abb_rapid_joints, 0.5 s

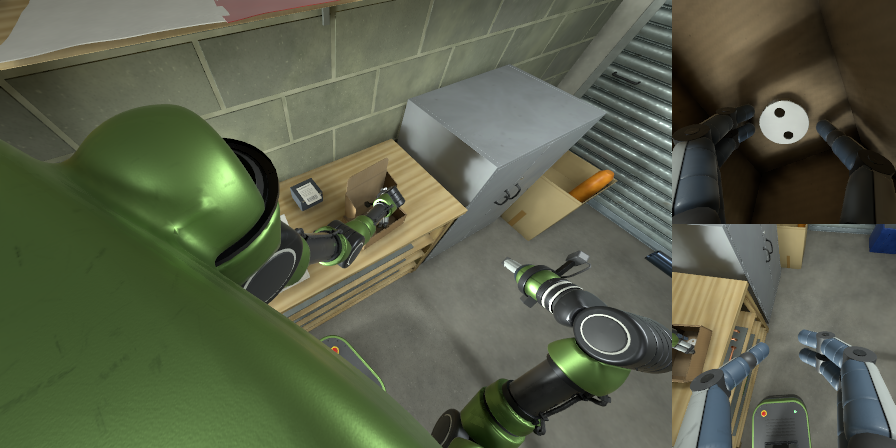R joints -6 8 140 37 -101 104, 529 -119 410, 64 0 -77, 0 -100 0, 32, tips 0 -25 145, 12 24 146, -12 24 147. L joints 8 29 46 -33 -48 -124, 657 349 20, -2 -2 -100, 66 75 -2, 68, tips 0 45 146, 12 -40 146, -12 -40 147. Torso joints 758. Base. Head 46 57. Camera 82 50 930, 37 39 -84, 72 -70 0
T_ROB_R: MoveAbsJ [-6.0,7.8,139.7,36.7,-101.4,103.8], vmax, fine, tool0;
T_ROB_R: g_MoveTo 31.9;
T_ROB_R: Set_thumb [0.0,-25.1,145.0];
T_ROB_R: Set_index [11.5,23.7,146.3];
T_ROB_R: Set_middle [-11.5,24.0,146.8];
T_ROB_L: MoveAbsJ [8.4,29.2,45.8,-32.7,-48.4,-123.6], vmax, fine, tool0;
T_ROB_L: g_MoveTo 67.8;
T_ROB_L: Set_thumb [0.0,45.1,145.8];
T_ROB_L: Set_index [11.5,-39.9,146.5];
T_ROB_L: Set_middle [-11.5,-39.8,146.8];
Set_torso [758.2];
Set_base [0.0,0.0,0.0];
Set_head [45.8,57.3];

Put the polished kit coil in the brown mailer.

T_ROB_R: MoveAbsJ [-6.0,7.8,139.9,36.7,-101.4,103.8], vmax, fine, tool0;
T_ROB_R: g_MoveTo 32.2;
T_ROB_R: Set_thumb [0.0,-25.4,145.0];
T_ROB_R: Set_index [11.5,23.8,146.3];
T_ROB_R: Set_middle [-11.5,24.5,146.7];
T_ROB_L: MoveAbsJ [5.4,22.4,69.0,-33.1,-63.2,-127.4], vmax, fine, tool0;
T_ROB_L: g_MoveTo 64.9;
T_ROB_L: Set_thumb [0.0,41.7,145.8];
T_ROB_L: Set_index [11.5,-40.2,146.5];
T_ROB_L: Set_middle [-11.5,-40.1,146.8];
Set_head [45.7,57.3];
